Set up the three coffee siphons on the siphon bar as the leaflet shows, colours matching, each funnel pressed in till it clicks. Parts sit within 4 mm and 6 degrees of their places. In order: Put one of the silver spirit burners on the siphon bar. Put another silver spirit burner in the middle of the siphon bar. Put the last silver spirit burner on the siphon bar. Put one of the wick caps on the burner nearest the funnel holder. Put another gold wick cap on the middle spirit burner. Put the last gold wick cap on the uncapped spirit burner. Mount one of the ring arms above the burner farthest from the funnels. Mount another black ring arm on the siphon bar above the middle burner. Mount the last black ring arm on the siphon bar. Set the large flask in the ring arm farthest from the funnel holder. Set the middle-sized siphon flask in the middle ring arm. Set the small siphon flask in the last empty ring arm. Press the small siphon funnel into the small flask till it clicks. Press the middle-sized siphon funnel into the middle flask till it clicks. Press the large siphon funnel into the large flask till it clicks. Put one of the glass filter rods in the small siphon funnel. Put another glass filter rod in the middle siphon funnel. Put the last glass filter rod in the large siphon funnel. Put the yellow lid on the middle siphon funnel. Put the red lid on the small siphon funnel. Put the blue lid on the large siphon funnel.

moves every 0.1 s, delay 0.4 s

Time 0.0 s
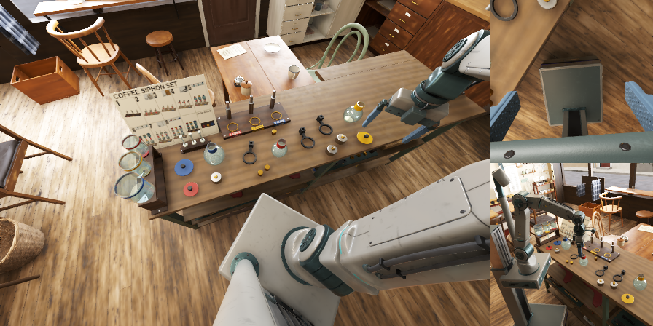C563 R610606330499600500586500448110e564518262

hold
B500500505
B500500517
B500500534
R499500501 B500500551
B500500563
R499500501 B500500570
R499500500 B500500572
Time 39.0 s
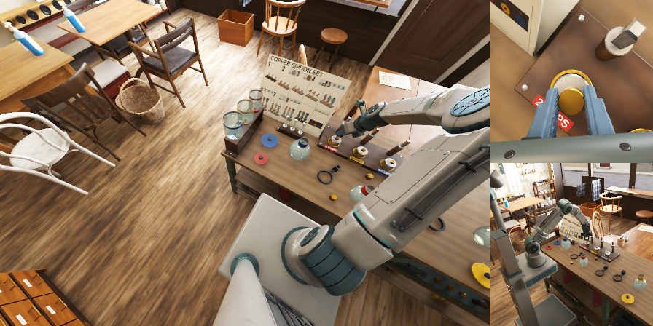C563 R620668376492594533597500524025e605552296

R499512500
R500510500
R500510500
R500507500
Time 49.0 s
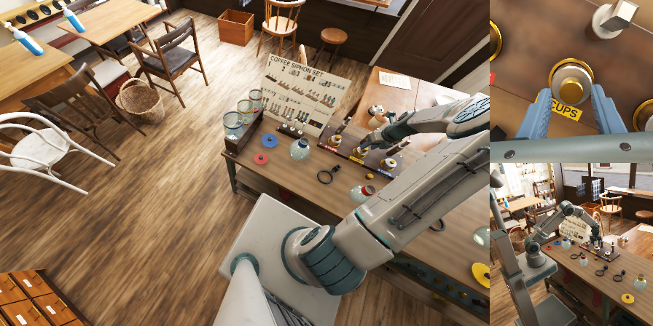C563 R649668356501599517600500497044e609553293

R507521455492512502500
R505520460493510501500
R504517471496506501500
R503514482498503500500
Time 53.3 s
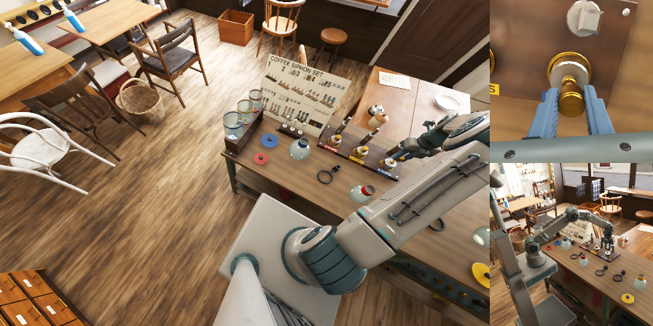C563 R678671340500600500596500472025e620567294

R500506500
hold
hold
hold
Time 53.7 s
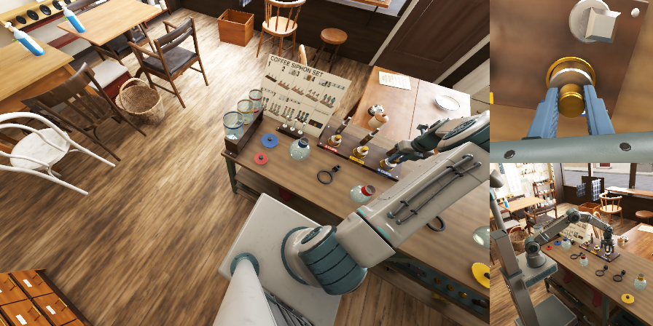C563 R678676341500600500596500472025e620569295

R500501500500500500515
hold
hold
hold
R500495500
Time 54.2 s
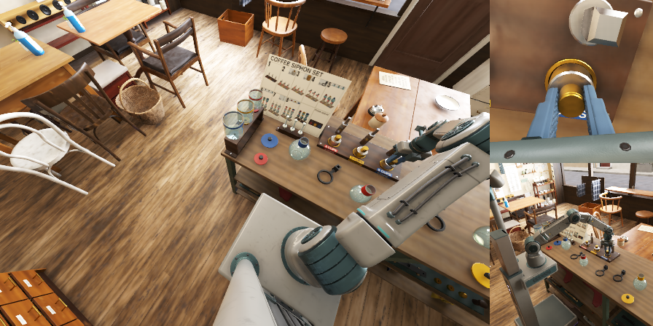C563 R678677341500600500596500472025e621570295

R500487500
R501479498
R503474494
R509476485501501500500
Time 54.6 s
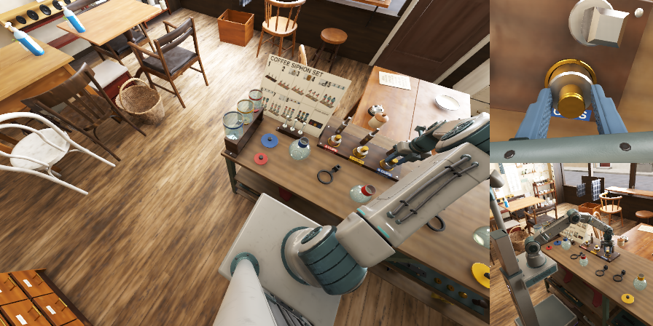C563 R678677341500600500596500472040e621570295

R517484474502503500500
R524494463502504499503
R527502459503505499500
R528505457504506499500
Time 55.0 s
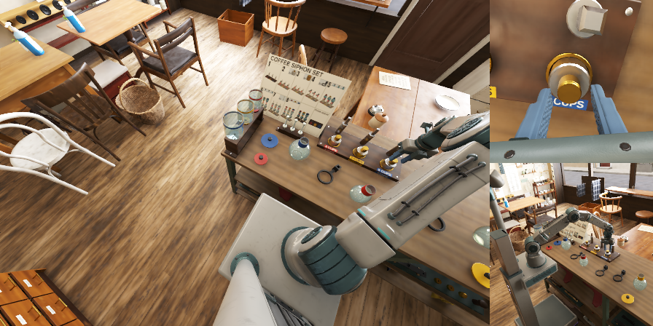C563 R679670339500600500596500472040e619566293

R528506456505507499500
R529507456504507498500
R528507457504507498500
R528507458504507498500
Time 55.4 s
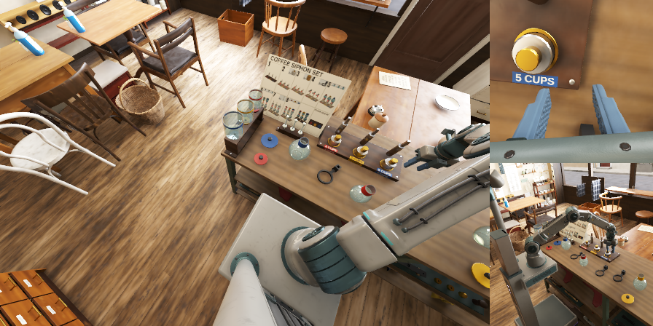C563 R689666324502600504594500466043e624563281

R528507457504507498500
R527507459504506498500
R525507462503505498500
R520508469502503498500
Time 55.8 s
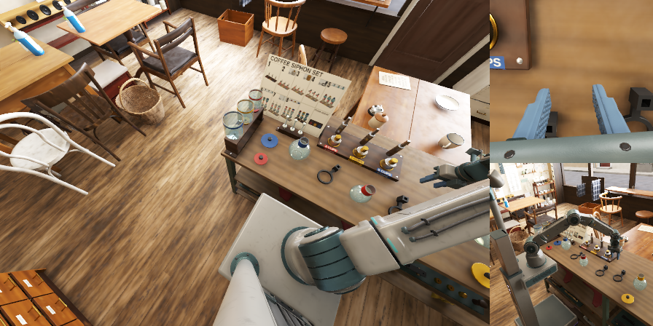C563 R700669308504599509591500458043e629564272

R514508478
R508507487
hold
hold
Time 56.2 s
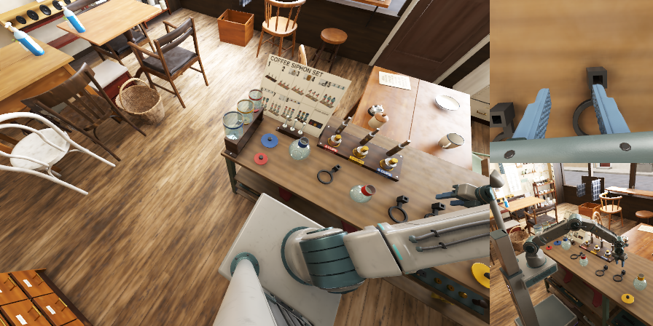C563 R711672291508599514586501450043e634568261

hold
hold
R504506507500501500500
R507513514
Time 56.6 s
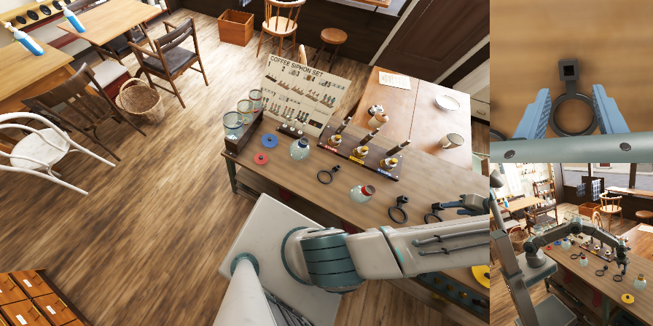C563 R715675285509598515586500449043e636572257

R507524515
R505529510
R503528504
R501522502
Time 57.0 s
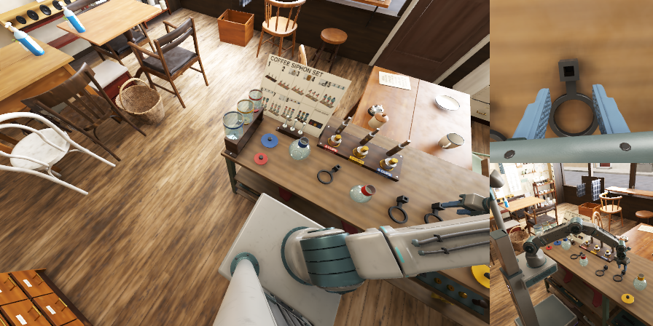C563 R716676287509598515586500448043e638575260

R500512500
R500504500
hold
R500500500500500500460
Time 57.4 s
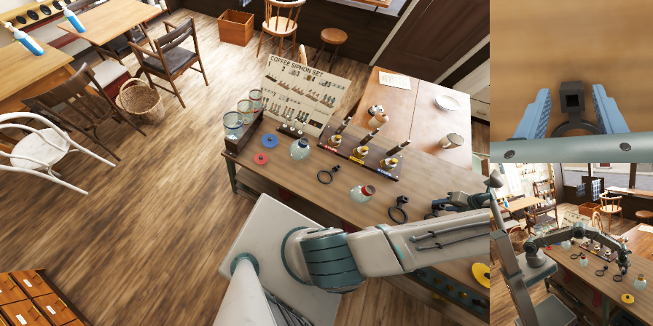C563 R718686290509598515585500448043e640583261

R500500500500500500460
R500500500500500500468
hold
hold
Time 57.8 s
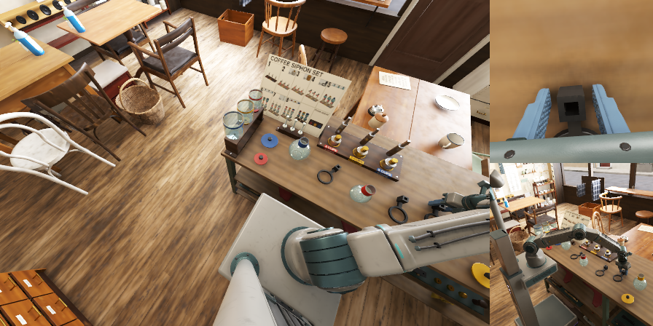C563 R718689290509598515585500448043e641585261

hold
R500491500
R499481502
R496471510
R492467520
R488467532
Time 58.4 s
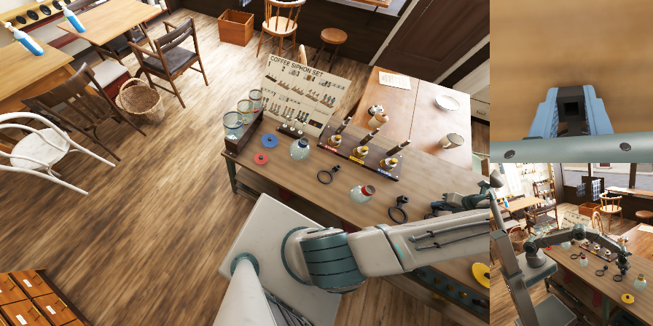C563 R718689290509598515585500448024e641585261

R484470540
R482474545
R482476546
R482477546
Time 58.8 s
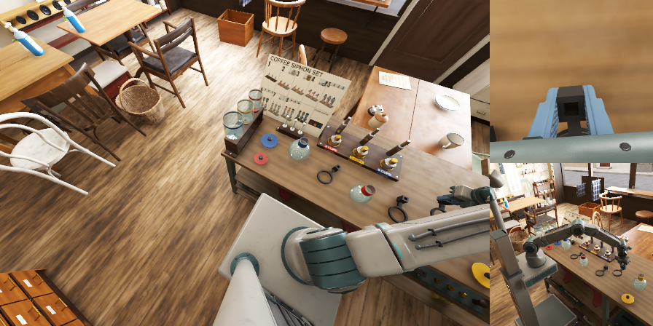C563 R716677296509598515585500448024e638577263

R482477546
R482477546
R482477546
R482476546
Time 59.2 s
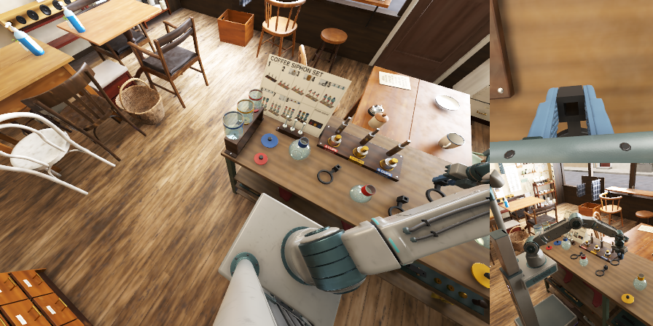C563 R708665317509598515586500448024e630569275

R482477545
R483479543
R484483539
R488490530
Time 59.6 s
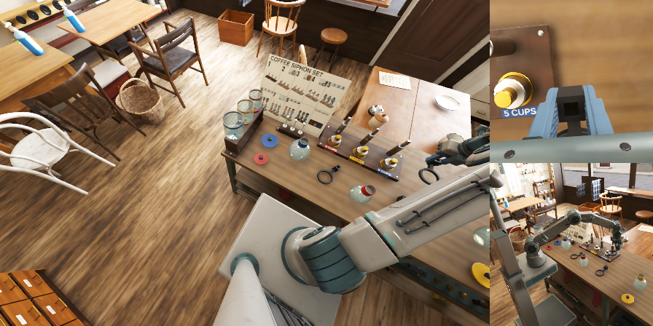C563 R701657333509598515585500448024e626567282

R492495521
R496499510
hold
hold
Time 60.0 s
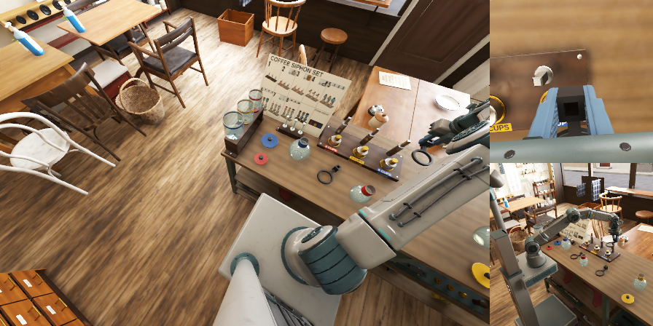C563 R694649351509599515586500448024e621567291

hold
R494503503
R489508507
R489512507
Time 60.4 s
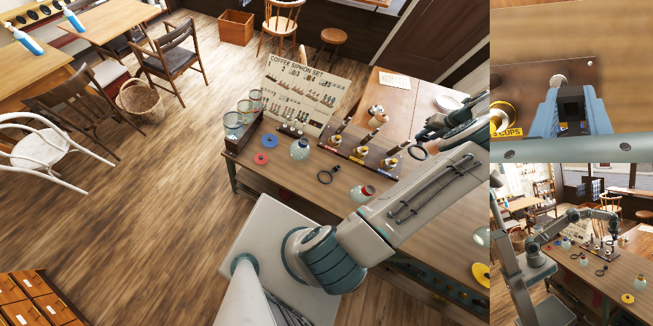C563 R693648355509598515586500448024e620568294

R492513505
R496514502
R498515501
R500518499
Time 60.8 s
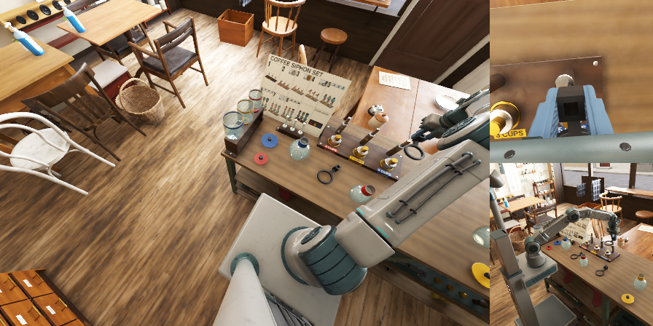C563 R690652356509598515586500448024e619568295

R500520499
R500518500
R500515500
R500509500
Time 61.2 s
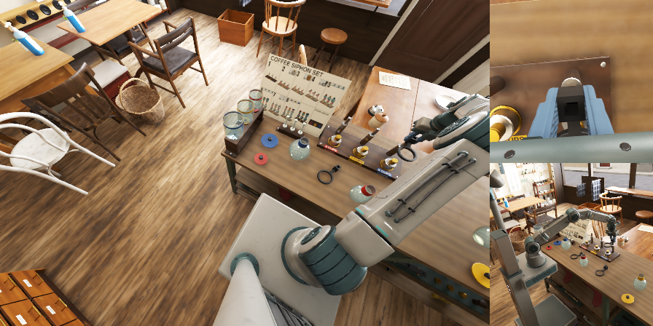C563 R688657357509599515586500448024e619569296

hold
hold
R500501500500500500514
hold
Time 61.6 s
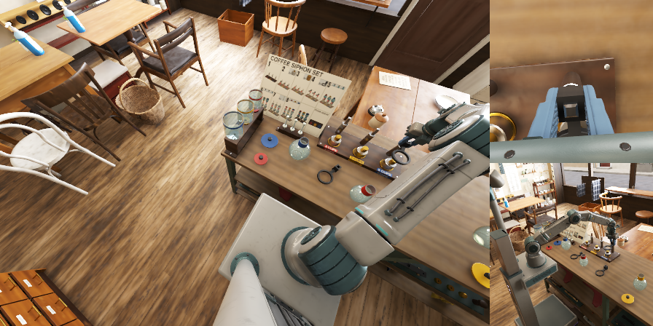C563 R688664357509599515586500448024e620572297

hold
hold
R500494500
R500486500
R500477498
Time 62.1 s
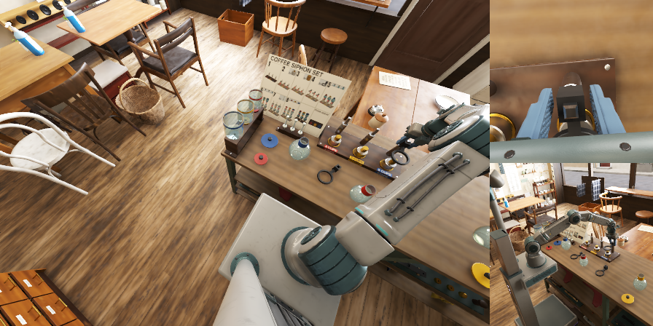C563 R688665357509598515586500448038e620573297

R499471495
R498474486499500500500
R496483472498500501500
R495496459497500502504
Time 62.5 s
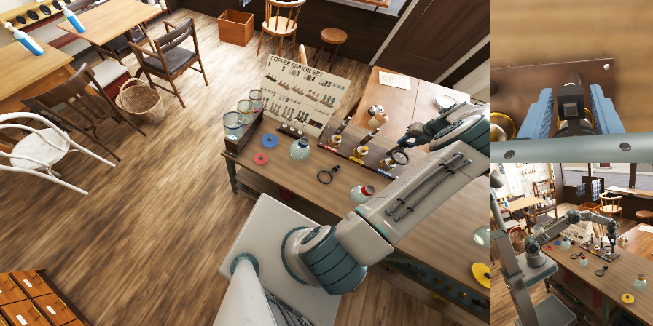C563 R688661357509598515586500448038e619570297

R494505450496500503500
R492511446496500503500
R492513445496500503500
R492514445495500503500
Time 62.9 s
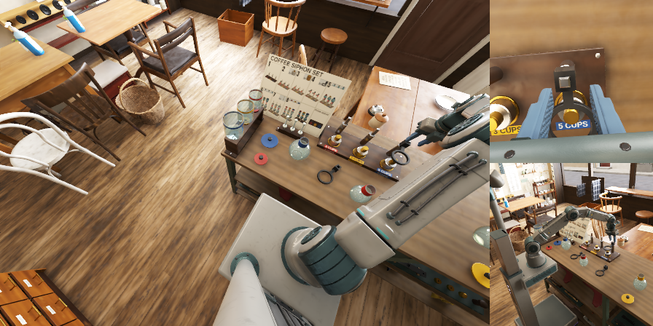C563 R688652351509599514586500448038e617563293

R493514445495500503500
R492515446495500503500
R492517447496500502500
R493523453496500502500
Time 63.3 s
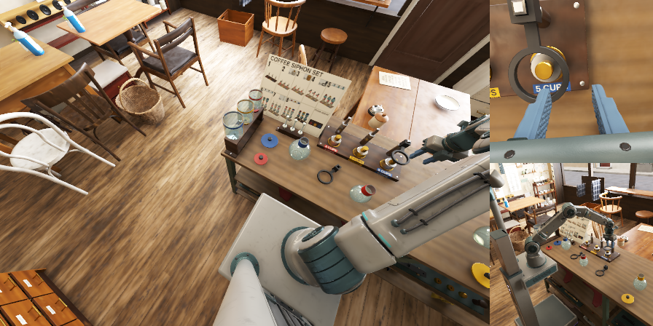C563 R684656330505599509586500448042e617554283

R495529461
R497530473
R498526486
R499517496
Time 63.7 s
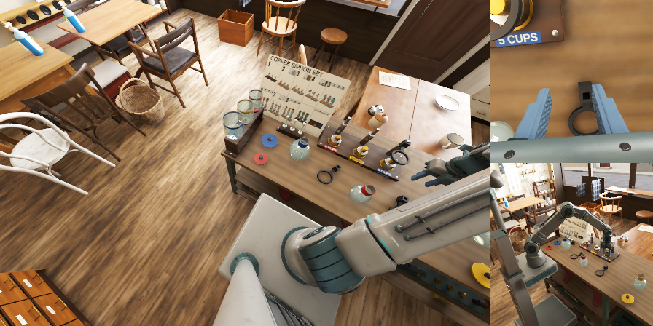C563 R681664305501600502586500448042e618550274

hold
R500501499
hold
hold
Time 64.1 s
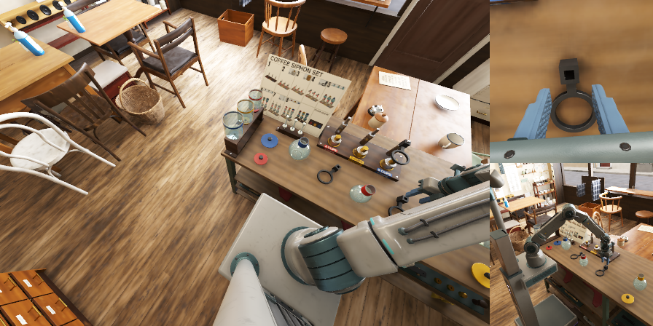C563 R679674295500600500586500448042e621553272

R502507504
R504514508
R503524508499500501500
R501528504
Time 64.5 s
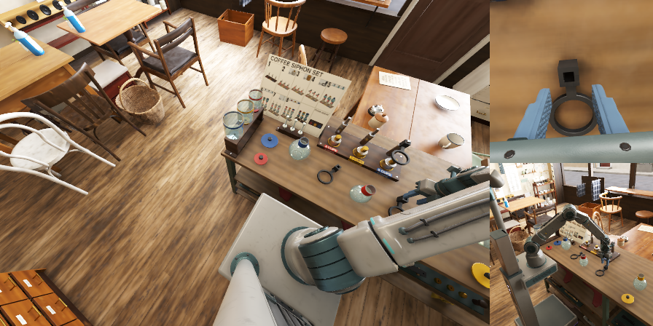C563 R679676295500600500586500448042e622554272

R500525501500500500500
R500518500
R500509500
hold
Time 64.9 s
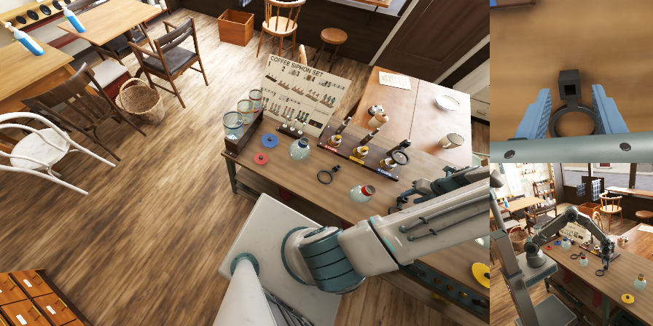C563 R680681297500600500586500448042e625559274

hold
R500500500500500500460
R500500500500500500460
R500500500500500500470
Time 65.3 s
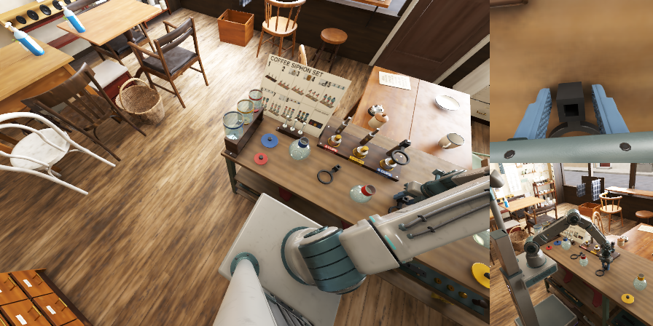C563 R680689297500600500586500448042e628564276

hold
hold
hold
hold
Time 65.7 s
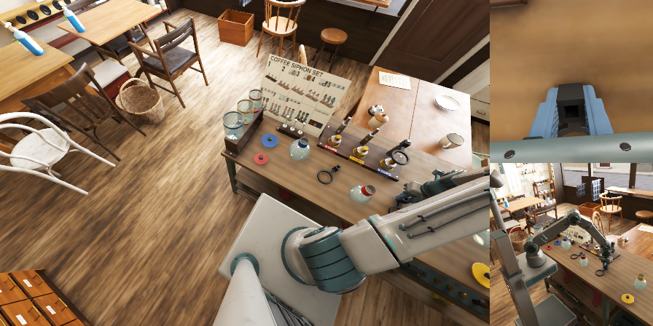C563 R680689297500600500586500448023e628564276

hold
R500491500
R500481501
R499468504
R497460509
R495456518
R493456527
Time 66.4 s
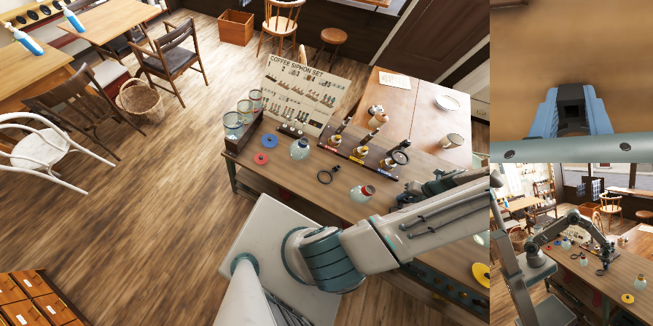C563 R680687297500600500586500448024e627563275

R492461536
R490467542
R489474546
R489479549
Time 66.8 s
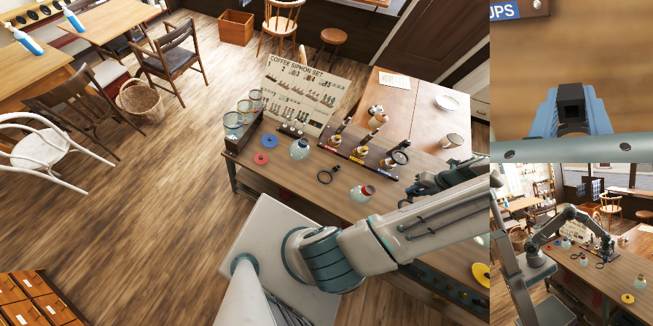C563 R679671303500600500586500448024e621554275

R488484551
R488487552
R487489552
R487489552
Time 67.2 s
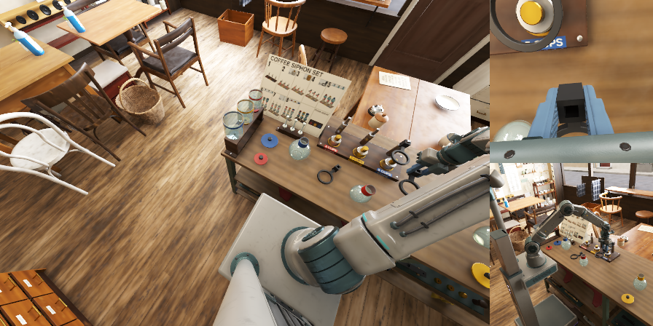C563 R675657323500600499586500448024e613550284

R488489552
R488490551
R488492549
R489493544
